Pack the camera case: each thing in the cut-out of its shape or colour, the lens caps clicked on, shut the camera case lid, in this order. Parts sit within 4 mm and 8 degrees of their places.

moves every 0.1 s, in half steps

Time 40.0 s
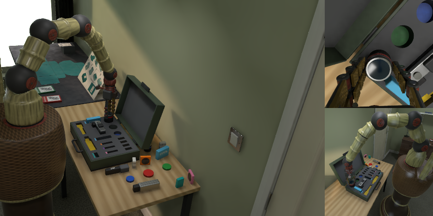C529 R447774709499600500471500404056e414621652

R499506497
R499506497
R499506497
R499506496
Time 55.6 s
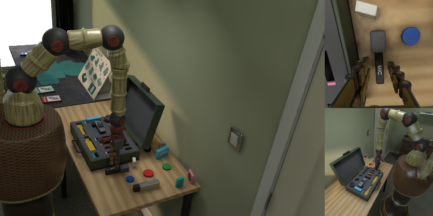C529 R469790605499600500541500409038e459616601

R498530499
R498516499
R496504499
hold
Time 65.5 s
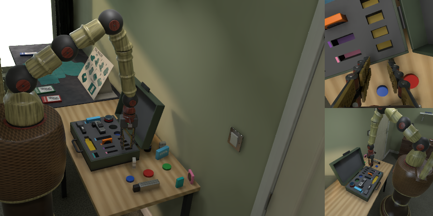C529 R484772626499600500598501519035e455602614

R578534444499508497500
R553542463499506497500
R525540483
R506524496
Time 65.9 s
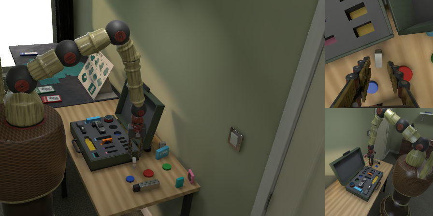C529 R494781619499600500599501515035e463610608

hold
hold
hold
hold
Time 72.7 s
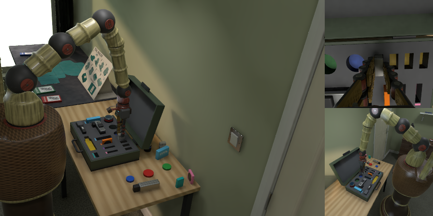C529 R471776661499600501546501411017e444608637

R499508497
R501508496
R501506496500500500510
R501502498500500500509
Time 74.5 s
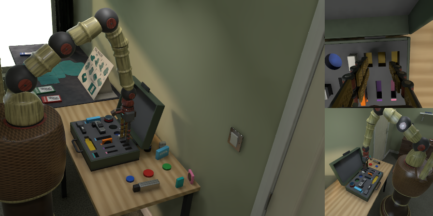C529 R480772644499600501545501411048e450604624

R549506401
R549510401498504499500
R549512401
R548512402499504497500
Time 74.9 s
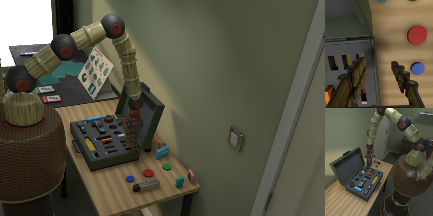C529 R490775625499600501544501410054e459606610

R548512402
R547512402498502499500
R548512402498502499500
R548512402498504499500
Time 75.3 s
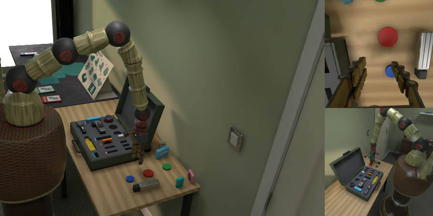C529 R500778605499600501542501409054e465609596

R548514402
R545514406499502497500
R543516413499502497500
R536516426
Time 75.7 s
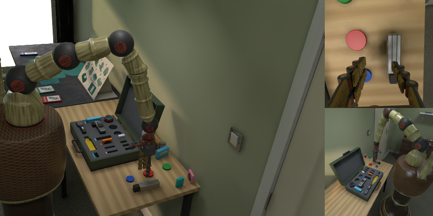C529 R509781587499600501541501409054e470614581

R523516451
R511516474
R503510492
hold
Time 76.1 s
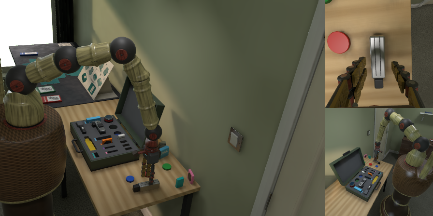C529 R514785578499600501540501408054e472619576

hold
hold
hold
hold
hold
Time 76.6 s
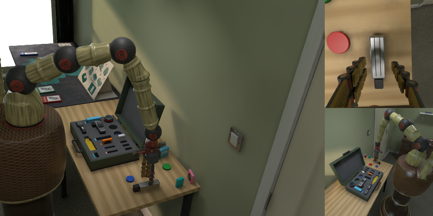C529 R514785578500600500540500408054e472619576

R494496504
hold
hold
hold
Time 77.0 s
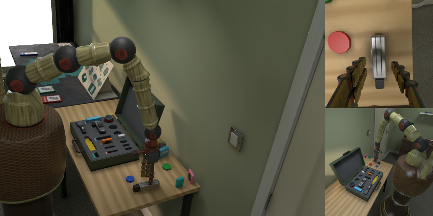C529 R513785579500600500540500408054e472619577

R498516499
R500534500497502501473
R497542501
R499532502
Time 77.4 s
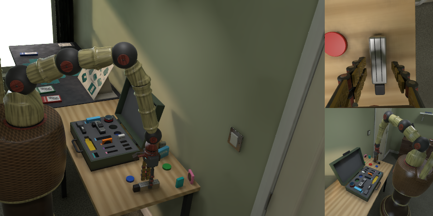C529 R514792579499600499539500408054e474624577

R497518501501500498500
hold
hold
hold
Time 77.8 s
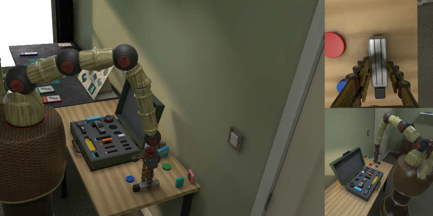C529 R514794579499600499539500408035e475626577

hold
hold
hold
R496474501500504500500
R492452504500508500500
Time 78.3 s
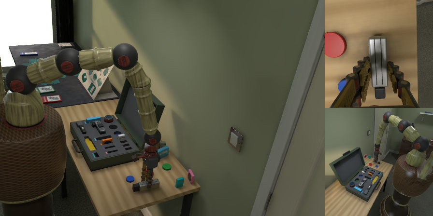C529 R514793579499600499539500408035e475625577

R478428516500516500500
R459422528500524500500
R441426543500532500500
R429440552500536500500
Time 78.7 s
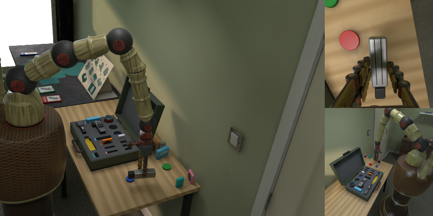C529 R505777585500600499520499402035e468611581

R423456558499538502500
R421468557501538503500
R424476556501538503500
R422482554502538501500
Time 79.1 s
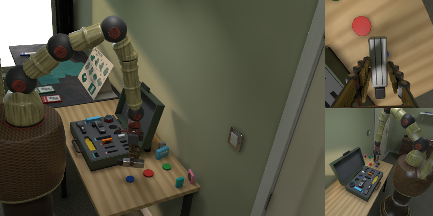C529 R490772597500600499494499400035e461602590

R424486554500540500500
R424490554500540500500
R426494555501540503500
R427494553502540501500
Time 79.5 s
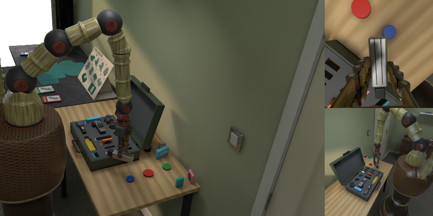C529 R477770607500600499470499405035e456598600

R425496552502540501500
R425496552500538500500
R426496555499540502500
R426498555499540502500
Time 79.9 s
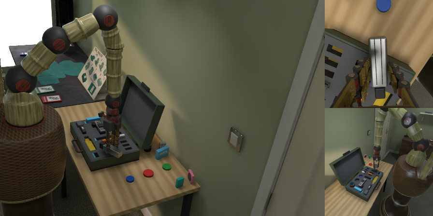C529 R462770618499600500445499417035e450597612

R421498557500540500500
R418498559500538500500
R415498562500538500500
R414500566502538501500
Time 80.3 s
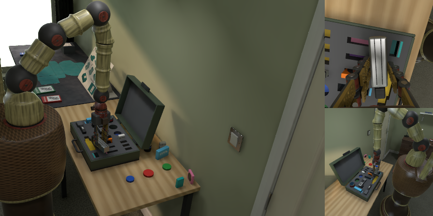C529 R446771630500600499424499435035e439597626

R417502564504534501500
R425504557504528501500
R449508537501518503500
R472512520501510503500
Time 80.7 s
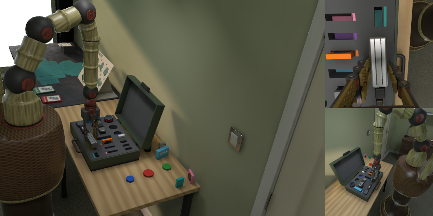C529 R430773641500600499412499452035e424599634

R492508510
R499500502502502501500
hold
hold
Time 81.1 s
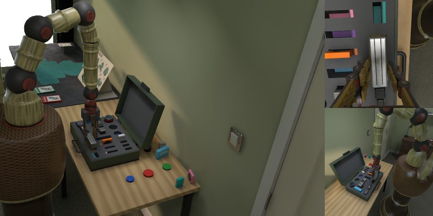C529 R430774642499600500412499453035e422601633

hold
hold
hold
R500498494
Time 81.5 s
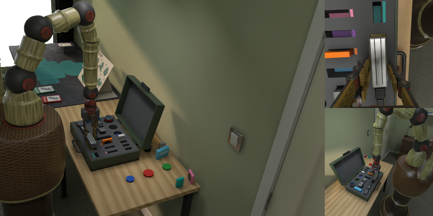C529 R430774643499600499412499453035e422601634

hold
hold
hold
hold
R499500496
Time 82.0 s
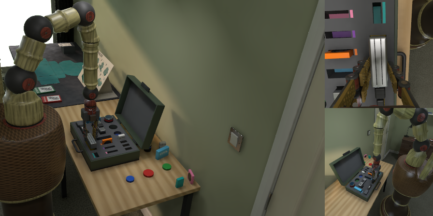C529 R430774642499600500412499453035e422601633

R498504493
R498506493
R498506495
R501506498
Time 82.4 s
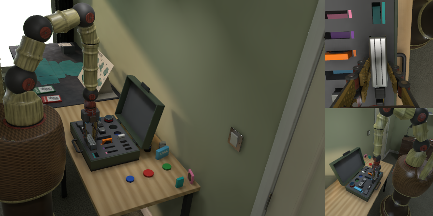C529 R430776642499600500412499453035e422603633

R499508497
R501508498
R499508496
R499508496
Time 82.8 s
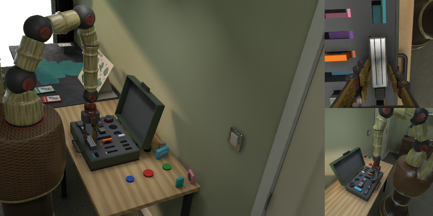C529 R430778642499600499412499453035e422605633

R499508497
R499508497501500498510
R497504497500500500508
R499500497
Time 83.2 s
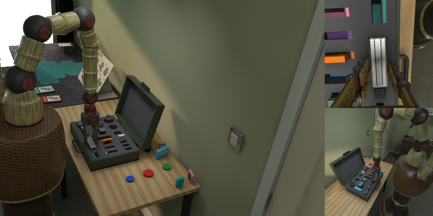C529 R430780642500600500412499453035e422607633

hold
R499498496
hold
hold
hold
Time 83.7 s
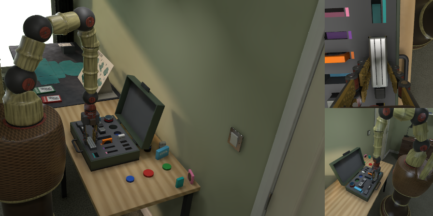C529 R430780642499600499412499453036e422607633

hold
hold
hold
R499478497
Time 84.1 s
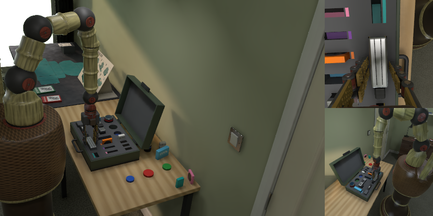C529 R430780642499600499412499453043e422607633

R501458496502502501490
R518448489503506499500
R539452478500512500500
R566462468500520500500
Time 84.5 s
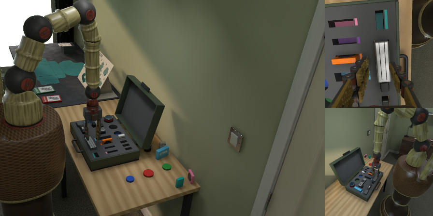C529 R433771640500600500410500457043e424598630

R583474461500524500500
R591484457500526500500
R588488454498528499500
R588492454498530499500
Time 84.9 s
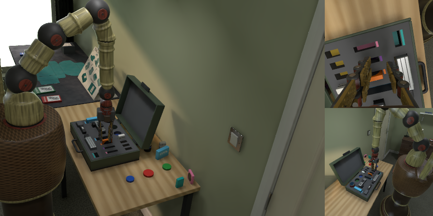C529 R454767632499600501403499476033e439594623

R591496451498534499500
R596498448499536497500
R599498447499538497500
R601496452501538498500
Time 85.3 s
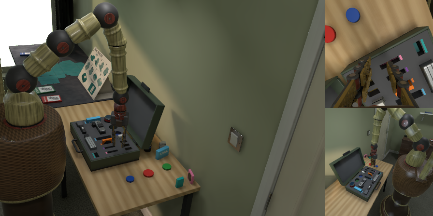C529 R474766622499600501400499501033e450595613

R600496454500540500500
R598498455498540499500
R597498457499540497500
R597496459499538497500
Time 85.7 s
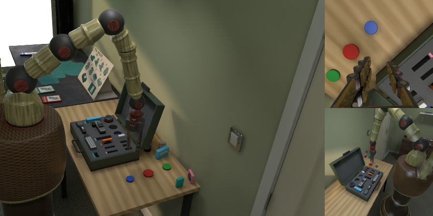C529 R494767614499600501404499529033e457598602

R595496459499538497500
R595498457499538497500
R595498457501540498500
R599498458501538498500
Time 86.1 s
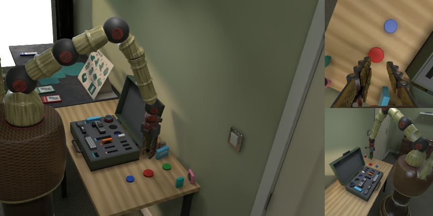C529 R514767605499600501416499554033e463604594

R600500456498538499500
R600502456499538497500
R600504456499536497500
R599510458499534497500
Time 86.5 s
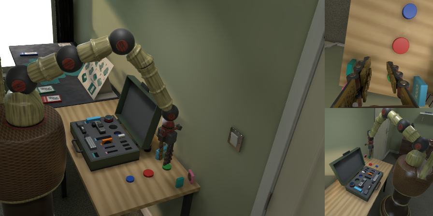C529 R535768595499600500433499574033e470613587

R600516456499532497500
R592524460499528497500
R580536464501524498500
R557542475501518498500
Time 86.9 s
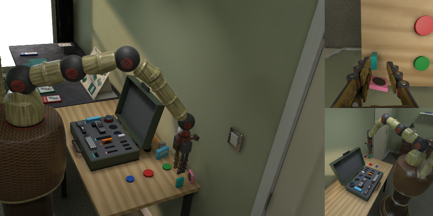C529 R553775587499600500448499586033e477629582

R531542485499512497500
R510530497
R497514501499502496500
R495500502
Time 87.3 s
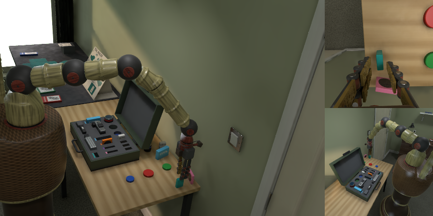C529 R556781586500600500452500587033e479638581

R496494501501500498500
hold
hold
R497498501
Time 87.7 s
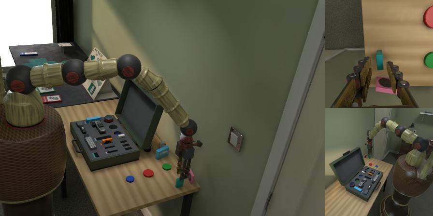C529 R556781586500600500452500588033e479638581

hold
R495496502
R494494504
hold
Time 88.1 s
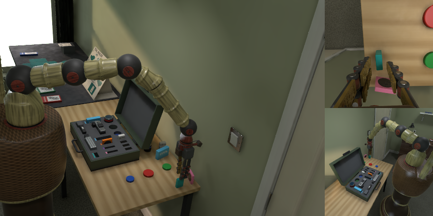C529 R556781587500600500452500588033e479638581

hold
hold
R498516499500498500500
R498534499499496502475
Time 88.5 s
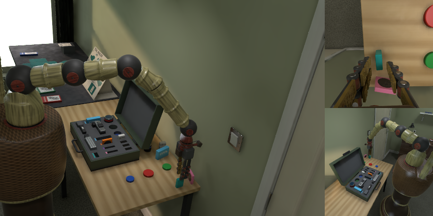C529 R556783587500600500451500587033e479638581

R496544501499496502500
R501532503
R497516501
hold
